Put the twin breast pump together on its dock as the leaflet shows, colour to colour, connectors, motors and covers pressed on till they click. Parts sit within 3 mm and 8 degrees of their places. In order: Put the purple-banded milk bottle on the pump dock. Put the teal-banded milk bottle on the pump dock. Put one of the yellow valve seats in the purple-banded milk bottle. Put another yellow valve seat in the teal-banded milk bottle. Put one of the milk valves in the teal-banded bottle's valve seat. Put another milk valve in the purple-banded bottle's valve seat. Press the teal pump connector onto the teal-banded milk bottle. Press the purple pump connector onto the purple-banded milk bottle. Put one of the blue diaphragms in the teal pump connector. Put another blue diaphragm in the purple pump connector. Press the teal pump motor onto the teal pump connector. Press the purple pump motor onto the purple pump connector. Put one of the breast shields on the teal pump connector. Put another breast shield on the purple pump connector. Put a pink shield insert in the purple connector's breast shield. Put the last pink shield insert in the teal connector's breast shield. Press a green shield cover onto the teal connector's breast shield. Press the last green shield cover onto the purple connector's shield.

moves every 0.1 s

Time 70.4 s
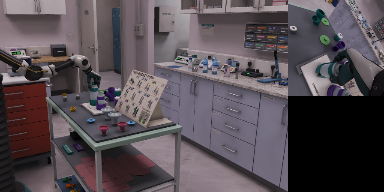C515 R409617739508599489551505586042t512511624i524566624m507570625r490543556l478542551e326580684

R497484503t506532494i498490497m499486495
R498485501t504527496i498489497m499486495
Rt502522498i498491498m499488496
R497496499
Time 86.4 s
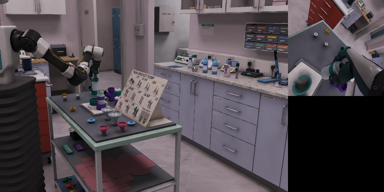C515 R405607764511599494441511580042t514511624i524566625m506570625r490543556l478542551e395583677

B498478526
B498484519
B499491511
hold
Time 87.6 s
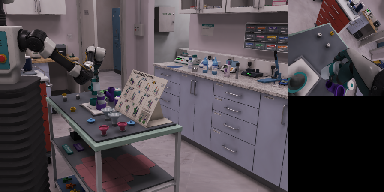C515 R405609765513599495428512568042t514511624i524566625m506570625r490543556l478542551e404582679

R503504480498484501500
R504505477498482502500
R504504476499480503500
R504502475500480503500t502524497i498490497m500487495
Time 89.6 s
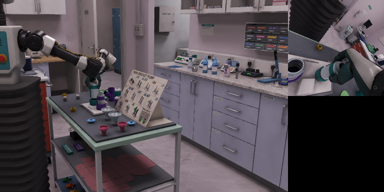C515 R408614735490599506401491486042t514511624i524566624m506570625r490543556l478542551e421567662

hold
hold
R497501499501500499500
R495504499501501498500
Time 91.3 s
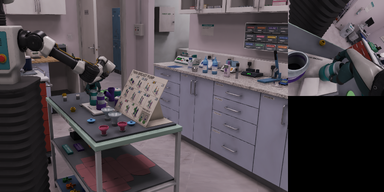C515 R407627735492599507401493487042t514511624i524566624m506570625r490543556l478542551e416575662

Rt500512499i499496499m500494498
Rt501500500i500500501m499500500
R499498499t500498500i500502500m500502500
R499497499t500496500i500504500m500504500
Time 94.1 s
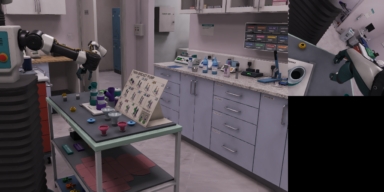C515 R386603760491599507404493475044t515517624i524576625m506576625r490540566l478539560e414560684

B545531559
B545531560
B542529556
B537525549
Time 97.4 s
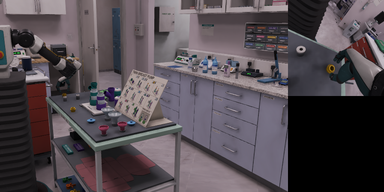C515 R337638804500600500404500473044t515517624i524576625m506576625r490540566l478539560e364582735

R500505499t500506500i500496500m500495500
R500512500
R499511500i500496500m500495500
R499504500t500504500i500496500m500495500
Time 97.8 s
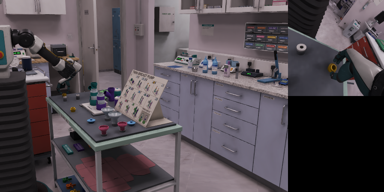C515 R337641804500600500404500473034t515523624i524572625m506572625r490540566l478539560e362584736

R499500500t500504500i500496500m500495500
Ri500496500m500495500
R499499499t500504500i500496500m500495500
Rt500504500i500496500m500495500
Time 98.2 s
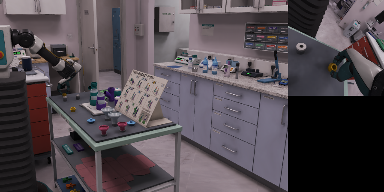C515 R337642804500600500404500473025t515527624i524567625m506566625r490540566l478539560e362584736

Rt500504500i500496500m500495500
Rt500499500i500496500m500499500
Ri500496500m500501500
Rt500504499i500500499m500498499
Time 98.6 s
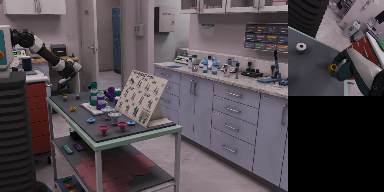C515 R337642804500600500404500473022t515526625i524563625m506564625r490540566l478539560e362584736

R499498499t501511497i500499499m500495498r500500498l501500498
Rr500500497
R499497499t501508499m500496499l501500497
Rt500508498i499496499m500495498r500500497
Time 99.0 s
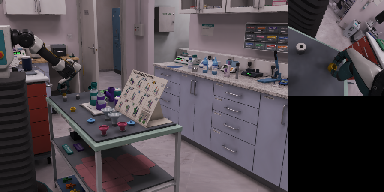C515 R337642804500600500404500473019t515529624i524565625m507563625r490540563l479539558e362584736

Rt500509498m500494498r500500497l501500497
hold
R500497499t501509498r500500497l500501498
R500488502500501500500l500500498
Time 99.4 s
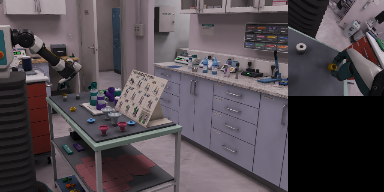C515 R337641804500600500404500473019t515529624i524564625m507563625r490540560l479539555e362584736

R500477506500503500500
R500467512501506499500t501510497i499496499m499494498r500501498l500501498
R500462517501509499500r500501498
R501457521500511499500t501511497
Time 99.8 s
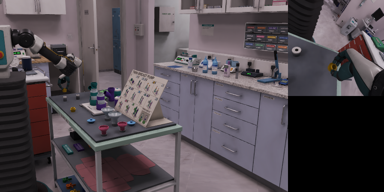C515 R338630809501600501402501480019t516530624i523564625m506562625r490541558l479540552e366579738

R501454523500512500500i500495499r500501499l500501499
R501455521500512500500l500501499
R501459518500511500500
R501464514500510500500r499501499
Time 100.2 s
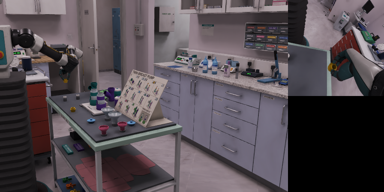C515 R339613818501600500400501496018t516530624i524564625m506562625r490541557l478542551e367573743

R502469512500509501500t500509498i499496499m500495498
R502473510501508501500
R501477507500506501500
R500485503500504500500
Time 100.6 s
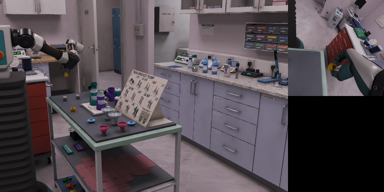C515 R340602822500600500400500508019t515529624i524564625m506562625r490542556l478542551e368568746

hold
R499498499
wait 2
B499500497
B496499489
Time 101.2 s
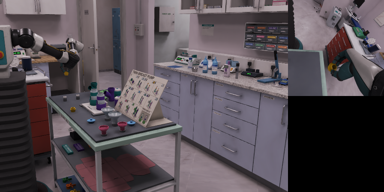C515 R340601822500600500400500509019t515529624i524564625m506562625r490542556l478542551e369568746

B491498476
B486497463
B482496451
B478496442
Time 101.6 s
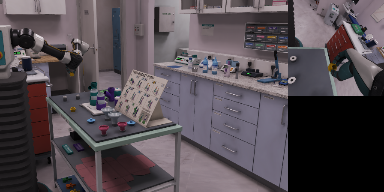C515 R356601811500600500402500519019t515529624i524564625m506562625r490542556l478542551e378568731

B475495434
B472495427
B471495421
B470495421
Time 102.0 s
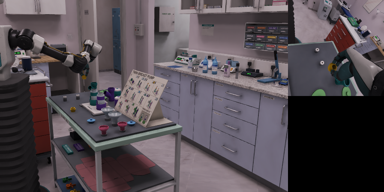C515 R387601781500600500408500539019t515529624i524564625m506562625r490542556l478542551e392568699

B470495420
B471495422
B473496427
B475495433
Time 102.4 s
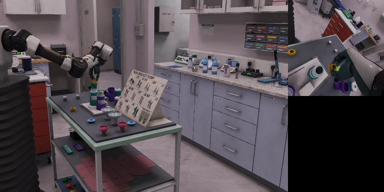C515 R413601742500600500419500558019t515529624i524564625m506562625r490542556l478542551e399568661

B479496442
B482496452
B487498464
B491498477
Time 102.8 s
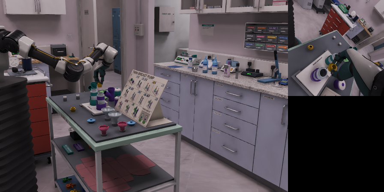C515 R424601713500600500428500569019t515529624i524564625m506562625r490542556l478542551e399568636

B496499489
hold
hold
hold
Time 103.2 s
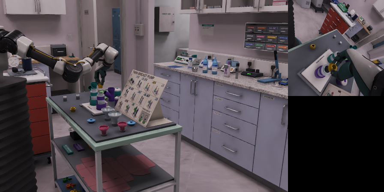C515 R425601710500600500429500571019t515529624i524564625m506562625r490542556l478542551e398568633

hold
hold
R497504499
R496510500
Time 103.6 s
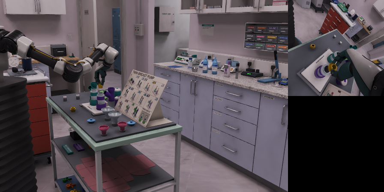C515 R425602710500600500429500571019t515529624i524564625m506562625r490542556l478542551e398568633

R496513500
R498510500
hold
hold
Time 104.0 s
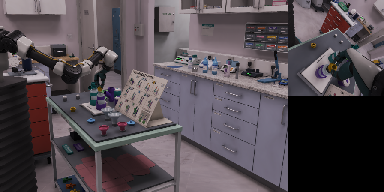C515 R425607710500600500429500571019t515529624i524564625m506562625r490542556l478542551e397570633

R498498500
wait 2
R499503500499500498500
R499507501499500497500
R498508501499500497500
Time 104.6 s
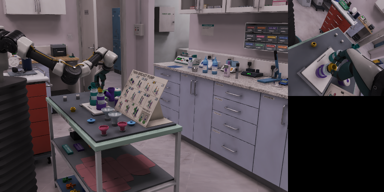C515 R425608711502600499429502571019t515529624i524564625m506562625r490542556l478542551e396571633

R498506501
R499505500
R499506499
R499507499
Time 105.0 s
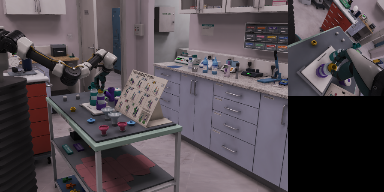C515 R425611711503600499429503571019t515529624i524564625m506562625r490542556l478542551e395573634

R498508499
R499505500
R499501500
hold
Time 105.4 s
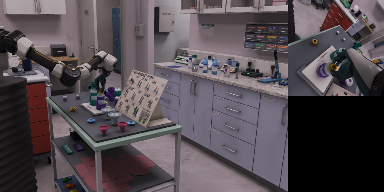C515 R425614711503600499429503571019t515529624i524564625m506562625r490542556l478542551e395574634

hold
Rt500505499i499498500m500497499
R499498499t500501500i500499500m500499500
Rt500498500i500502500m500502500
Rt500496500i500504500m500504500
R498498500t500490500i500512500m500513500r500499502l500499501
Rt500490500i500510500m500512500r501497503l500500503
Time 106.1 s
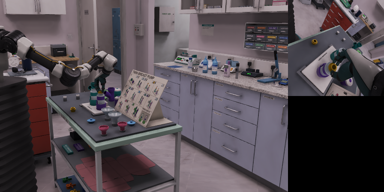C515 R425614711503600499429503571028t515524625i524569625m506567625r490542556l478542551e395574634

Rt500494500m500508500r500499506l500499503
Rl501497504
R499496500t500499500i500501500m500501500r500500504l501498505
R497488500r500500502
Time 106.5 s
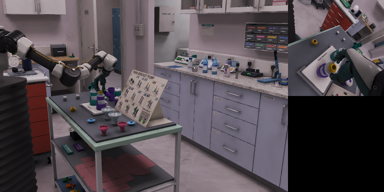C515 R425614711503600499429503571042t515518625i524576625m506576625r490540562l479539556e395574634

R493479500r500500502
R483475501499499499500r500500502l500500502
R471477503r500500502
R459485503499499499500r500500502
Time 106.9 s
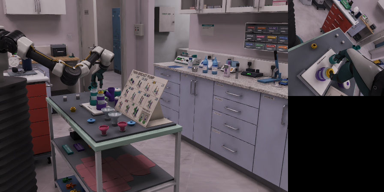C515 R419606712504600498429505570043t515518625i524576625m506576625r490540565l478539559e396572631

R451494502499499500500
R450510501499498501500
R452522500
R457532498500499502500
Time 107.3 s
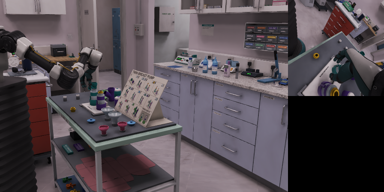C515 R400609712504600497428505569043t515518625i524576625m506576625r490540566l478539560e393577627

R461536497501499502500
R466537496502500502500
R470534495
R473531494501501501500
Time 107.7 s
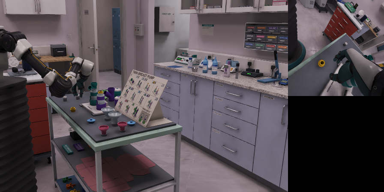C515 R386623711502600498427503569043t515518625i524576625m506576625r490540566l478539560e383588622

R477527495501501501500
R483522496501501501500
R487519496501500501500
R492516498
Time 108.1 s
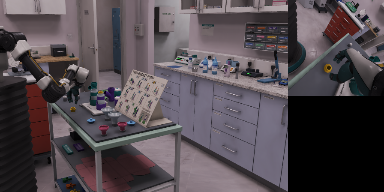C515 R379633709500600500428500569043t515518625i524576625m506576625r490540566l478539560e375594619

R495513499
R497506500
hold
R499499500
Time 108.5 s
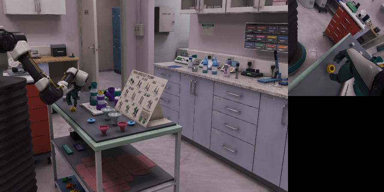C515 R377637708500600500428500569043t515518625i524576625m506576625r490540566l478539560e373596619

hold
hold
R500507501t500506500i500495500m500495500
R500514501
R499513501m500495500
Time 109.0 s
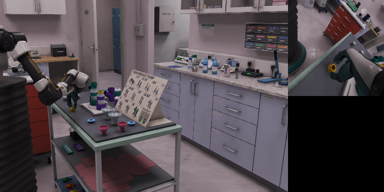C515 R378641708500600500428500569034t515522625i524572625m506572625r490540566l478539560e371597619

R499505501t500505500i500496500m500495500
Rt500504500i500496500m500495500
R500499501t500505500i500496500m500495500
Rt500505500i500496500m500495500
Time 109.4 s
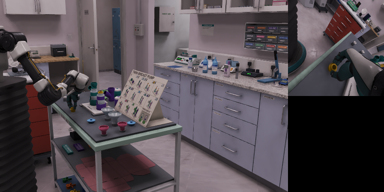C515 R378642709500600500428500569025t515527625i524567625m506566625r490540566l478539560e370598620

R499499500t500505500i500496500m500495500
Rt500505500i500496500m500495500
Rt500500499i500495500m500500499
Rt500507498i500499500m500498499r500500499
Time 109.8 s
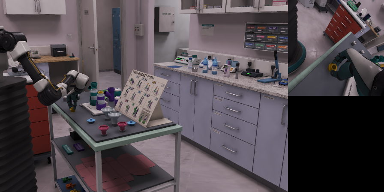C515 R378642708500600500428500569021t515528625i524564626m506564625r490540566l478539560e370598620

R500494501t501513497i499497499m500495498r500500497l501500498
R502485503500501500500t501515496i499496498m500494498
R505475508i499494498r500500497l501501497
R509469513500502499500i499492498m500493498r500500497
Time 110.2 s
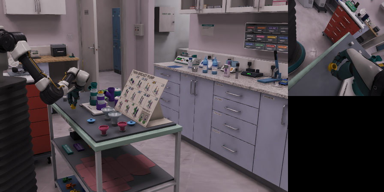C515 R379636710500600500429500570018t515531624i524565625m506564625r490540563l479539557e373596620

R514463517500503499500l501500497
R517459520500504499500r500500497l500500498
R519456521500504499500
R521455522500505499500r500501497l500500498
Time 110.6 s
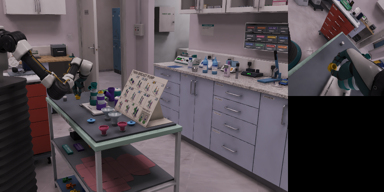C515 R387619718502600500433501574018t515530624i524565625m506563626r490540560l479540555e380591628

R523455522500505499500
R524457521500506500500r500501497l500501498
R526462522501507500500
R528470523501508500500
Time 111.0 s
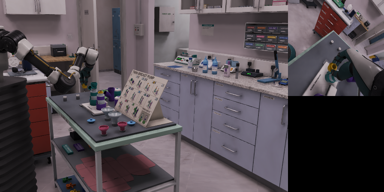C515 R397604727502600500439501580018t515530624i524565625m506563626r490541557l478541552e385585640

R527482523501508500500t502513497r500501499l500501499
R525493523500507500500
R520504520500506500500
R514510516500504501500t501514496m500493497r499501499l500501499
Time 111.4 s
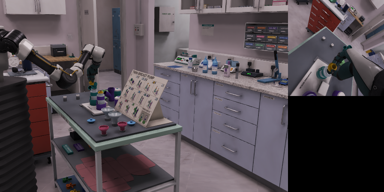C515 R407603736501600500447500585018t516530625i524565625m506563626r490542556l478541552e384583653

R508512510500503500500t501515496
R504511505
R500508501
hold
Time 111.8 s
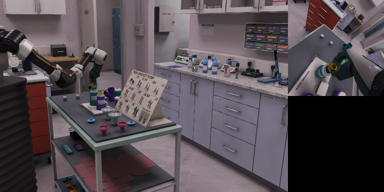C515 R409607738500600500449500586018t516531625i524565626m507563625r490543556l478542551e383583656

hold
hold
hold
R500502499501500501500
R502505497501500503500
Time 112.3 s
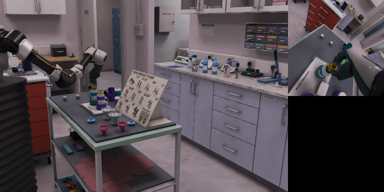C515 R409608738500600501449499586018t516531625i524565626m507563625r490543556l478542551e382583656

R502507497
R500506498501500501500
R498506500
R498506500
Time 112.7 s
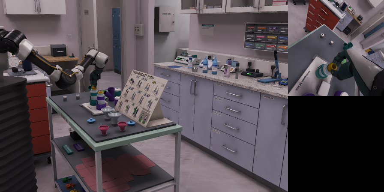C515 R410611738498600502449497586018t516531625i524565626m507563625r490543556l478542551e383584654

R498507500
R498507499
R498504499
hold
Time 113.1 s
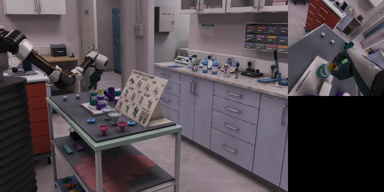C515 R410614737498600502449497586018t516531625i524565626m507563625r490543556l478542551e382585654

hold
R499498499t501511497i499494498m499495498
Rt500504499i500498499m500498499
Rt500499500i500501500m500501500
R499498500t500497500i500503500m501503500
Rt500495500i500505500m500505500
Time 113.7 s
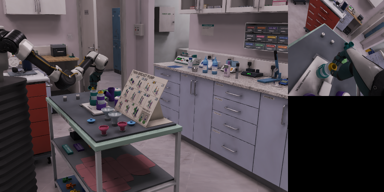C515 R410614737498600502449498586022t515528625i524566625m506564626r490543556l478542551e382585654

Rt500487500i499512500m500513500r500500503l501498503
Rt500490500i500508500m500510500r500499503l501497504
Rr500498507l500499504
Rt500499500r500499503l501498503
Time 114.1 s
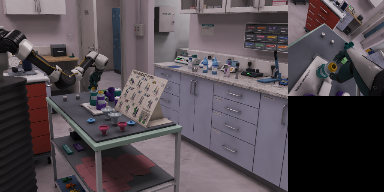C515 R410614738498600502449497586042t515518625i524576625m507575625r490541559l478540554e382585654

R499492499r500500502l501498503
R499483499r500500502l501499503
R499474500
R498472500r500500502
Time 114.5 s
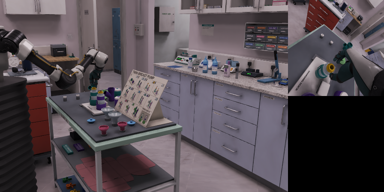C515 R410609738498600502449497586042t515518625i524576625m507576625r490541563l479539558e383583654

R498474499r500500502l500500501
R498478499r500500502l500500501
R499484499
hold
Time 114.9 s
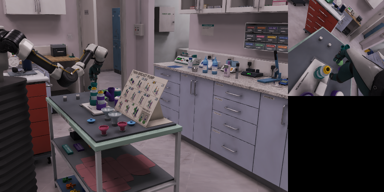C515 R410601738498600502449497586042t515518625i524576625m507576625r490541565l478539559e385581655

Rr500499501
hold
hold
B501503500
B504512500
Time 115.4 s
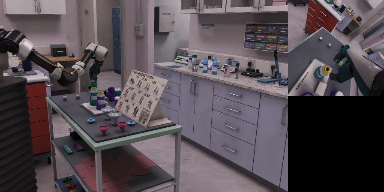C515 R410600738498600502449497586042t515518625i524576625m507576625r490540566l478539559e385580656

B508524500
R495497502 B512537500
B516548500
B519557499
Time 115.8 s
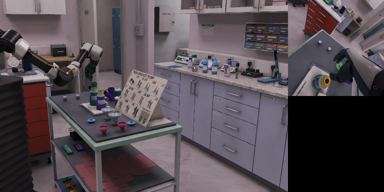C515 R398600746498600502449497586042t515518625i524576625m507576625r490540566l478539559e373581665

B520561499
B520562500
B520561500
B518556499
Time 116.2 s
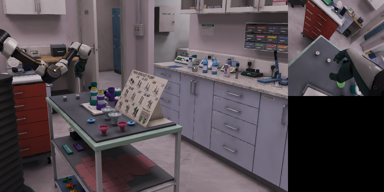C515 R376600763498600501449498586042t515518625i524576625m507576625r490540566l478539559e352580680

B516550499
B513540500
B510529500
B505516500
